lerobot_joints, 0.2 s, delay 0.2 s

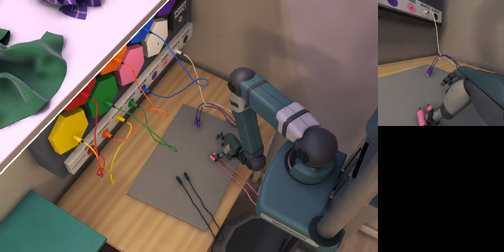R joints 26 92 119 -90 48, 413 -136 35, 63 19 -76, 44 -89 14, 48, tips 16 3 125, 15 90 125, 6 43 74. Torso joints 836. Base. Camera 95 682 1493, 27 -48 -83, -86 -51 1
{"j1.pos": 26.4, "j2.pos": 92.4, "j3.pos": 119.3, "j4.pos": -90.4, "j5.pos": 48.5, "grip.pos": 50, "thumb_x.pos": 15.7, "thumb_y.pos": 3.3, "thumb_z.pos": 124.8, "index_x.pos": 14.8, "index_y.pos": 90.1, "index_z.pos": 125.0, "middle_x.pos": 6.2, "middle_y.pos": 43.1, "middle_z.pos": 74.4, "t1.pos": 836.2, "forward.pos": 0.0, "left.pos": 0.0, "turn_left.pos": 0.0}

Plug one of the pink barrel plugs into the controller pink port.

{"j1.pos": 25.0, "j2.pos": 93.1, "j3.pos": 118.4, "j4.pos": -90.1, "j5.pos": 48.4, "grip.pos": 50, "thumb_x.pos": 14.2, "thumb_y.pos": 3.3, "thumb_z.pos": 123.8, "index_x.pos": 14.8, "index_y.pos": 90.1, "index_z.pos": 125.0, "middle_x.pos": 6.2, "middle_y.pos": 43.1, "middle_z.pos": 74.5, "t1.pos": 836.1, "forward.pos": 0.1, "left.pos": 0.0, "turn_left.pos": 0.0}
